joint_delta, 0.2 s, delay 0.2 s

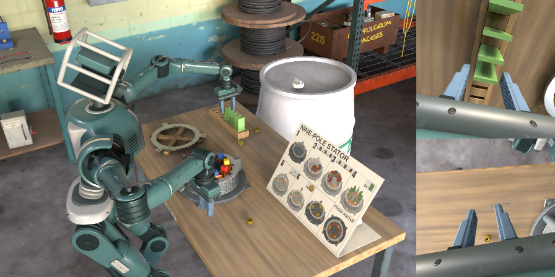R joints 126 71 -123 124 -81 85 21, 361 -301 133, 1 0 -100, -49 87 0, 30. L joints 102 53 -114 61 103 -81 -63, 549 456 93, 1 0 -100, -93 -36 -1, 49. Torso joints 381. Base. Camera 279 -1450 1130, 7 85 -53, 99 -12 -5

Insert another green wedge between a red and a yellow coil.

L500502500503499500502477 B500500500
